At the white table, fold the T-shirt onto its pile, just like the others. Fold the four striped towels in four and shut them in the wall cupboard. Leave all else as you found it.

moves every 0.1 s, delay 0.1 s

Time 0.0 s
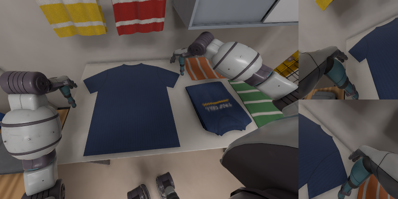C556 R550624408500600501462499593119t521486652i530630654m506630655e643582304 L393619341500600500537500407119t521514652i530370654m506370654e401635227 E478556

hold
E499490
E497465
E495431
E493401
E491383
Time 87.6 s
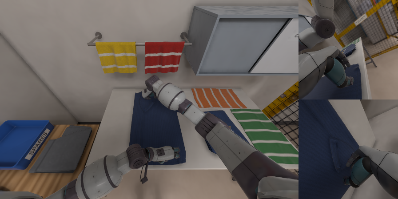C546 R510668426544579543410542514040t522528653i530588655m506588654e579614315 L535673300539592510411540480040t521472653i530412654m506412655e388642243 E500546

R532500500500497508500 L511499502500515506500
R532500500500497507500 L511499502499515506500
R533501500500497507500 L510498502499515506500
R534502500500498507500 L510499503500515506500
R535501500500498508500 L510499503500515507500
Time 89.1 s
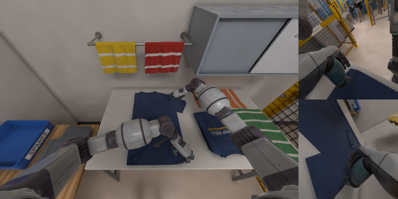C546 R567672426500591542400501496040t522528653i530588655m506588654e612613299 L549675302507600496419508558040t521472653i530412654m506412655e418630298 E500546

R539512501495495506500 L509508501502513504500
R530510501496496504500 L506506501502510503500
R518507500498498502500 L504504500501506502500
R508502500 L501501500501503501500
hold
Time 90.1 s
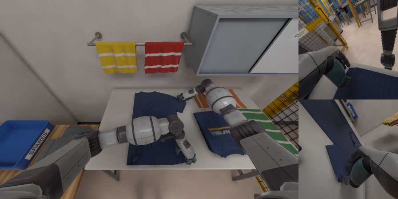C546 R580677426491592537401494491040t522528653i530588655m506588654e610609303 L552678302502600498429503570040t521472653i530412654m506412655e426627303 E500546

R501500500
hold
hold
R500502500499500501500t500501500i500497500m500498500 L500501500t500498500m500502499
R500503500t500502500m500499500 L499503501
R500506500t501510498i500493498m500497499 L499506502t501491498i500505499m500504499
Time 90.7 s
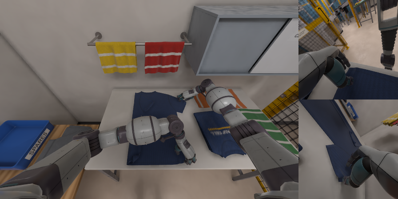C546 R581677426490593536401493491038t522528653i530587655m506587654e610609304 L552678302502600498429503570038t522471653i530412654m506413654e426628303 E500546

R499507500500500501500t500501500i500499500m500499500 L498508502t500499500i500502500m500501500
R499509500t500504499i500497499m500498499 L498508502t500495499i500502500m500501500
R500509500500500501500t499496501i500503501m500500501 L498508503t500490498i500506499m500503499
R500506501 L498506502t499502500i500499500m500499500
R500504500 L499504501i500498501
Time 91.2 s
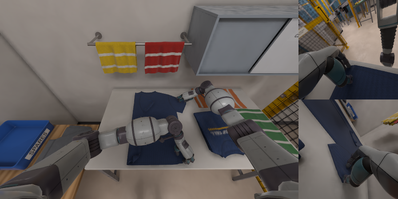C546 R580681426489592536401492491032t521533652i530585655m506586655e608610305 L551683304502600498429503570024t522462651i530418653m506416653e425628302 E500546

Rt500497501 L500502501t499508502m500498501
R501504500t501497501 L500502501t500506502i500498501
R501504501500500501500t501496501 Lt500506502
Rt502496501
Lt501506501
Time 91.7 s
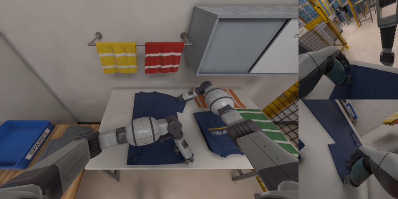C546 R580681426489592537401491491033t520532653i530585655m506586655e608610305 L551682304502600498429503570033t521468653i530414655m506414654e426628302 E500546

Rt502499501i500498500m500497500 Lt501500500i500502500m500501500
Rt501503501i500495500m500494500 L499503503t501495500i500506500m500505500
R499504501i500495500m500494500 L498503503
R498504500t501505500i500494500m500494500 L498503503i500506500m500505500
R497504500t501506500i500494500m500494500 L498503503t500496500i500506500m500505500
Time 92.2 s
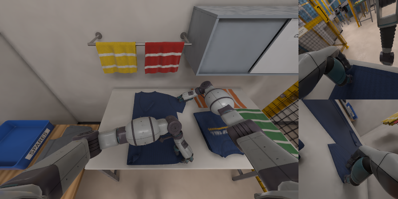C546 R580681426489592537401492491024t519535654i530579655m506578655e608610305 L550682305502600499429502570023t521464653i530421655m506420654e425628302 E500546

R497504500t502507500i500494500m500494500 L498503503t500496500i500506500m500505500
Rt502506500i500494500m500494500 L498503503t500496500i500506500m500505500
R498504501t502506500i500494500m500494500 L498503503t500496500i500507500m500505500
R498504501t501506500i500494500m500494500 L498503503t500495500i500507500m500505500
R499504500t501506499i500493499m500494499 L498503503t500495500i500507499m500505500
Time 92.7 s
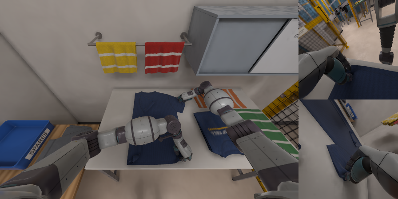C546 R578681426488592537401491491007t521543654i530571655m506569655e607610305 L550682305502600498429503570010t521459653i529430655m506427655e424628302 E500546

R499505500t501506499i500493499m500494499 L498503503t500495500i500507499m500505500
R499505500t500505500i500493500m500494500 L498503503t500495500i500506500m500505500
R499505500t500504500i500494500m500495500 Lt500495500i500505500m500505500
Rt500505500i500494499 L499503502t500495500i500504499m500505500
Rt500507500 Lt500495500m500505500
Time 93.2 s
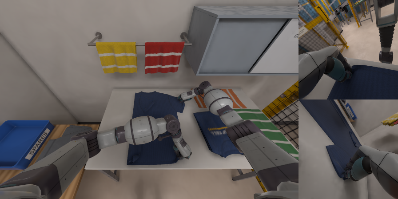C546 R577681426488592537401491491000t521547654i529564655m506562655e607611305 L549682306502600498429503570000t521452654i530439654m506436655e424628302 E500546

Rt501509497i500492497m500496498 Lt500494500m500505500
Rt503522492i499484494m501492496 Lt500492499
Rt504533485i499476490m501488494 Lt502485495i500508497m500504498
Rt505536484i499475489m501488494 Lt503473489i499516493m501508495
Rm501488493 Lt505464483i498523489m501511493
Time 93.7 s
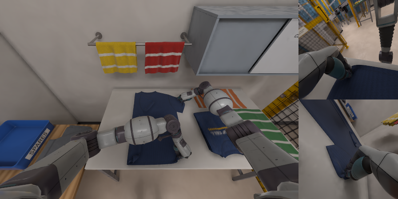C546 R577681426488592537401491491000t520551653i529561654m505561655e607611304 L549682306502600499429502570000t520449654i530439654m506441653e424628302 E500546

Lm501508495
hold
R500502500501501499500 L500501500499499500500
R499500499503502498500t506532485 L499500499t505467485
R498496499506503498500 L499497499500498500500
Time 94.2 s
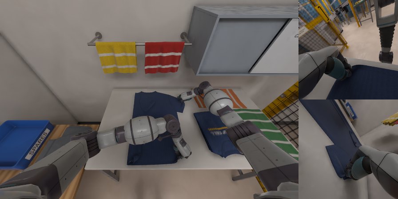C546 R577681425490592539401492492000t519552653i530560654m504561655e608612302 L549682306502600498428503570000t521448653i531438655m508441653e423628302 E500546

R496490499509505497500e519509476 L498492499499496499500
R495486498511506496500t506529487i498481491m503490494 L498490499499496499500
R494486497512506496500t506532486i498479490m503489494 L498490498499496499500
R495490497510505497500t506532485 L499492498499496499500
R497494498506503499500 L499495499
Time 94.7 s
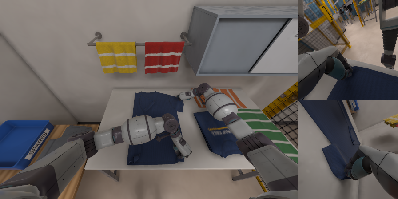C546 R575674426501584555400500501000t520552653i530561654m505561655e618617290 L548677305504600497424505564000t521448653i531438655m508441653e420628301 E500546

R499497500503502500500t505528488i498481491m502489494
Rt504521492i498485494m501492496 L500500500
R500502500501500500500t503515495i499489496m501494497 Lt501500500i499497500m498495501
hold
hold
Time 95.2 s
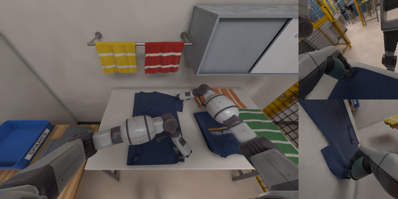C546 R575673426502582558400500503000t520551653i531561655m506562655e618618288 L548677305504600497423505564000t521449653i530434655m506437654e420628301 E500546

Lt501489496i499508497m500501500
Lt502488496i499509497m500503499
Lt501493497i500506498m500502499
Lt501498499i500502499m500499500
Lt501501500i500501500
Lt501499499i500501499
Li500502499
Lt501497499
L500500500500499500500
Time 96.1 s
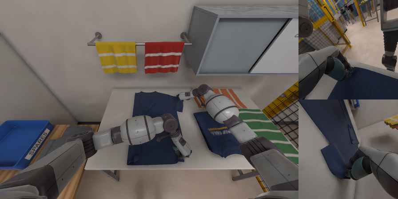C546 R575673425502582558400500503000t520551653i531561655m506562655e618618288 L548677305504600497423505564000t520449652i530435655m506436654e420628301 E500546

R498498500501501499500 L499500500500498499500
R495495499503502497500 L498499500499497499500m500501500
R491491498506504493500 L497497499498494498500
R487487498509506491500 L497496498498492497500
R483486498510506491500t503517494i498488495m500493496 L495496498498491496500
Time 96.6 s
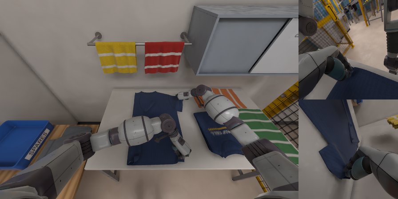C546 R571669425512576563401508509000t520551653i531561655m506562655e621618284 L547676305507600495418509557000t520449652i530435655m506437654e416629297 E500546

R482485498511506491500 L494496499498490496500
R480484499511506490500t503515495i498489496 L494496500498490496500
R478486499510506490500t504517494i499488495 L494497499498490497500
R477485499509506491500t504520492i499486494m501492496 L494497499498489496500
R476484500508505491500t505524490i498485493m501491495 L493497499498489495500
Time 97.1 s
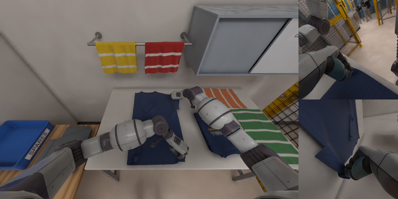C546 R562660425532560574405522523000t519551653i531559654m505561655e617624281 L544673304515599493410516540000t520449653i530435655m506437654e407632289 E500546

R475483500504503492500t505527489i497484493m502490495 L491497499499488494500
R472481500501502493500t506530487i499482492m502490494 L490497499499487494500
R470480501499502494500t507529488i500483492 L490497498499487494500
R467483501498501494500t506531487i498483492 L490497498499487494500
R466484501499501494500t506528489i499484493m500491495 L490498499499487494500
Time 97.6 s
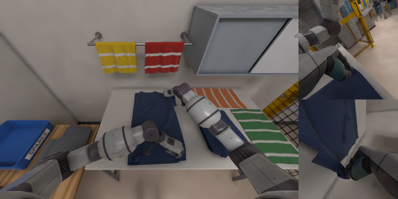C546 R547650425542553574410533527000t518550653i529558653m506561655e607626288 L540671304527596496405527517000t520449653i530435655m506437654e395634276 E500546

R467489501498501494500t507531487i499483492m500490495 L490498499499487494500
R468494501497501494500t506523491i498487494m501492496 L491500498500487494500
R468498501495501495500 L491501499501487494500
R468503501494502497500t506525489i498484492m502491495 L491502498501486493500
R468506501493502498500t507529487i499481491m501490494 L492502498501485493500
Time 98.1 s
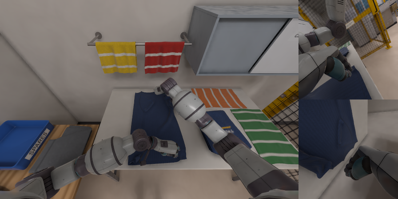C546 R530647426548554569414543526000t518552653i529560654m507561655e592626298 L535671304538593503408538493000t520449653i530435655m506437654e387637258 E500546

R468509500492501498500t503500500i501504500m499503499 L492503498502485494500
R468510501492501498500 L493503499502486494500
R470511501492501498500t503503499i500500499m499501499 L494503498502486494500
R470513501491501498500t505519493i499488495m501494497 L493504498502485495500
R472515501491502498500t505517494 L494505498502486495500
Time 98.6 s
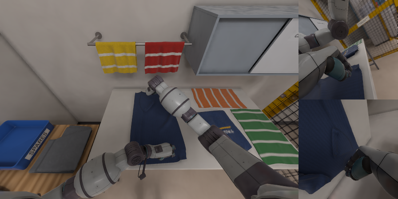C546 R513654426552562559416550521000t519553652i530564654m506564654e576624307 L531672303545588516417548470000t520449653i530435655m506437654e386642233 E500546

R473517501492503498500t503509497i500494498m500497499 L495505498503488496500
R474521501492503497500t503501500i501499500m499500500 L495505499503489496500
R474523501492503497500t502499500i501500500 L495506499503489496500
R475523502492504497500 L495507498503488496500
R476523501492504497500 L495508498503489496500
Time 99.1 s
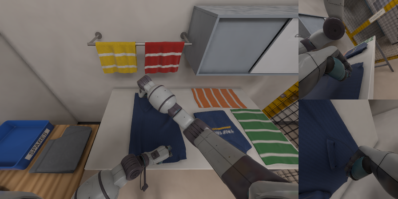C546 R498667426559568544421558517000t519552652i531564655m505564654e557619313 L528675303548582531431557455000t520449653i530435655m506437654e393645209 E500546

R477523500493504498500t502501499 L495509498503490496500
R480521501494504499500 L495509499503491497500
R486517501496503499500 L497508498502493498500
R492509501498501500500e489492505 L498505499501495499500
R497505499499500500500m501499500e497496503 Lt501498499
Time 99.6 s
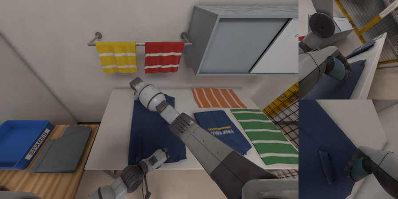C546 R490676426563569535423562516000t519552652i531564654m505564654e543614318 L526678304547579540440561449000t520449653i530435655m506437654e401645193 E500546

hold
hold
L500501500
hold
hold
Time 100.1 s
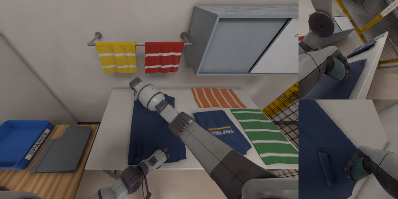C546 R490676426563569535423562516000t519551652i531564654m506564655e543614318 L526679304547579540440561449000t520449652i530435655m506437654e401645192 E500546

R499500500
hold
hold
hold
R502498500500500501500t501501500i500501500m500500499 L501498500500502501500t501498500i500501500m500499500
R504496500501500502500t501492501i501509502m499509501 L503496501499505502500t500508501i500492501m500491501
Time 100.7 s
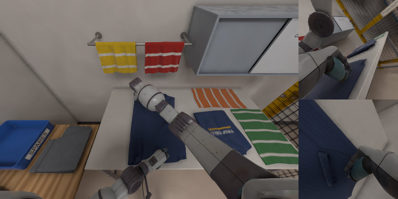C546 R490675426562570535423561516000t519551652i531564654m506564654e543614318 L526678303547579539439561449000t520449652i530435655m506437654e400645193 E500546

R509492499502499504500t501476501i501519502m499523501 L505493502498509504500t500523501i501479501m499474503
R514490498502498506500t501469501i500527501m500527501 L507492502497512505500t500531501i500475501m500472501
R519489498503497507500i499519499m501517499 L509491503496514506500t500523500i500477500m501483499
R522489498503497507500i499514498m500512499 L509491503496515507500i499487499m501490498e481497562
R525491497503498506500 L509492502496516507500e484494563
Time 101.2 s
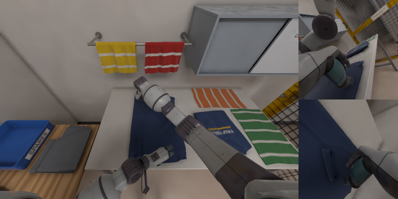C546 R496671425555573541417553516050t521521653i531591655m506591655e557620313 L530675304546585527426553460050t520479653i531407656m506409655e391645218 E500546

R527491498503498506500t500499500m500504500 L509493501495516507500t501501500
R527492498503498507500 L509493503496515507500t501500500i500501499
R530496498504498508500t501501500i499499500 L510494502497515507500
R534498497505498508500 L511495502498516508500
R539496498505498509500 L511495502498516509500
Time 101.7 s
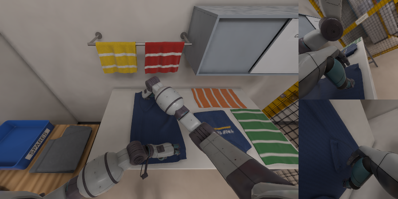C546 R511667424543577548410541516056t521520653i530596654m506596654e575625305 L534672304539592511411540480055t521480653i530405654m506404654e389641248 E500546

R543497497505497510500 L511495503499515508500
R546498497505498509500 L512496503499515508500
R549499497505498509500 L512497502499515509500
R550499498505498509500 L512496503499515509500
R551500497505498509500 L512497503499515509500
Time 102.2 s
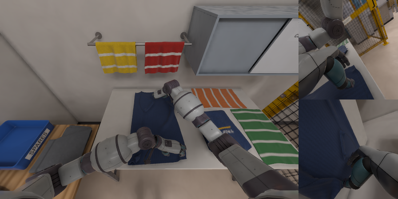C546 R534665423528578557404523515055t521520653i530595654m506596654e597628292 L540670304525597501403525506055t521480653i530405654m506404654e397637273 E500546

R551500497505498509500e534501474 L512497503499515508500
R550500496503499508500 L511499503500515507500
R548502495501500507500 L511500503501515507500
R547502495501501506500 L512501503501516506500
R547504494500501506500 L511502504501516505500
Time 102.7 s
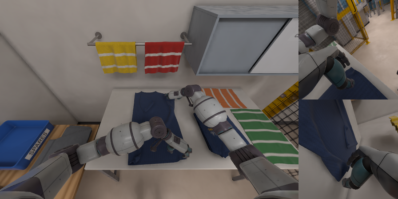C546 R563665421515577562401507515055t521520653i530595654m506596654e614627280 L546670306510599497407510537055t521480653i530405654m506404654e410632291 E500546

R547505493499501505500 L510504504502515505500
R544505493499502504500 L510504504502514504500
R532504494499501503500 L508503503501510503500
R520503495499501502500 L505502502500506502500
R509501498 L501501501500503501500
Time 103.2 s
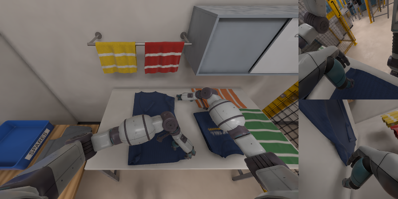C546 R581667417510579561401500516055t521520653i530595654m506596654e622624274 L550672308503600498417503555055t521480653i530405654m506404654e420628300 E500546

R502500500500500500500
L500500500
R500500500
hold
L500500500
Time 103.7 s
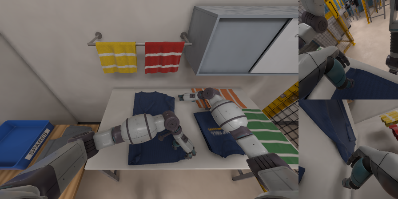C546 R583667417510579561401500517055t521520653i530595654m506596654e622624273 L550672308502600498418503557055t521480653i530405654m506404654e421628300 E500546

R498500500
R495500501499499501500
R490500502498499503500
R485499503497498504500
R480500504496497505500
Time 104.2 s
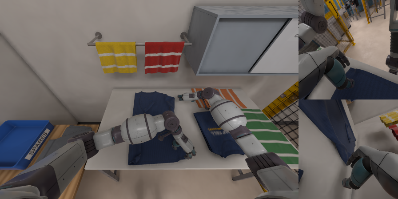C546 R580667418507580559401497516055t521520653i530595654m506596654e620624276 L550672308502600498418503557055t521480653i530405654m506404654e421628301 E500546

R478501505496496505500
R478502505495496505500
R479501506495497506500
R479501506495497506500
R480502507496497505500
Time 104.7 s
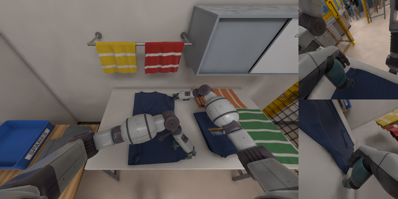C546 R568668420495585552401488510055t521520653i530595654m506596654e613624284 L550672308502600498418503557055t521480653i530405654m506404654e421628300 E500546

R479503507496496506500
R478503508495496506500
R477504510495496506500
R477504512495495506500
R480507510494495506500
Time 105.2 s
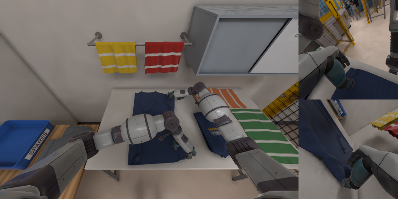C546 R555670424482588544403478503055t521520653i530595654m506596654e603623295 L550672308502600498418503557055t521480653i530405654m506404654e421628301 E500546

R486508508495496506500
R493512504497497504500
R498517501
R499517499
R500514499
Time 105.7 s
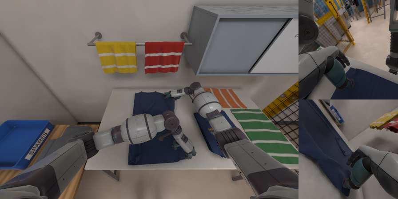C546 R549676427473589538404471499055t521520653i530595654m506596654e595621301 L550672308502600498418503557055t521480653i530405654m506404654e421628300 E500546

R501508500500500500500
hold
hold
hold
Rt501498501
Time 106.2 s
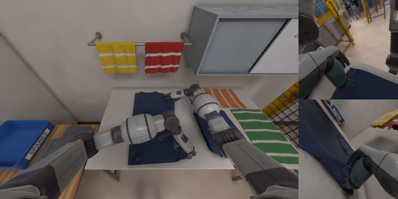C546 R550679427473589538404471499054t520522653i530595654m506596654e595621302 L550672308503600498418503557055t521480653i530405654m506404654e421628301 E500546

hold
R502503500
R505503500t502497500
R508503499t502496500
R511503498t502495500
R512503498t502494501
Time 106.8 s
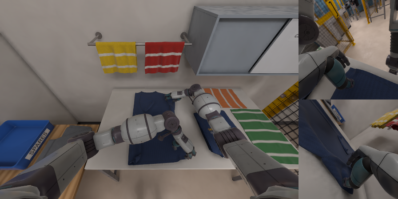C546 R552679426473589538404471499052t520523653i530595654m506596654e596621301 L550672308503600498418503557055t521480653i530405654m506404654e421628301 E500546

R513503498
R512503498t503493501
R512503498
R512504498t503493500
R512504497t503493500
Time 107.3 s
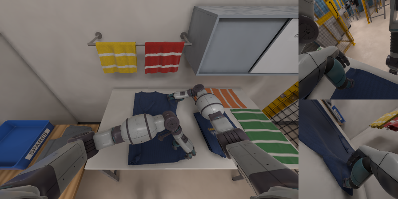C546 R559679426473588538404471499054t520521653i530595654m506596654e599621300 L550672308503600498418503557055t521480653i530405654m506404654e421628301 E500546

R512504497t504493500
R510504498t504494501
R508504499t504494501
hold
R503504500
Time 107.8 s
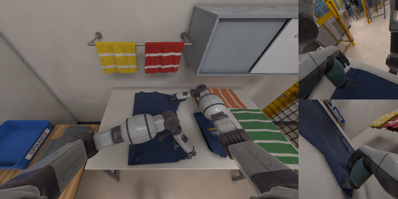C546 R562679425473589538404471499055t521521653i530595654m506596654e600620300 L550672308503600498418503557055t521480653i530405654m506404654e421628301 E500546

hold
Rt504494501
hold
Rt502498500i500498500m500498500 L501500501t500498500i500501500m500502500
R501501500499500500500t501499500i500499500m500499500 L503502501500502500500i500500501m499500500
R502498501499499499500t501508499i500495499m500497499 L506505501500504500500t501490499i500505500m500503500
R502493502500497498500t501501500i500499500m500499500 L509507501500507500500t500499500i500501500m500501500
R503490504500496497500t500501500 L509508501500509501500t500497500i500503500m500501500
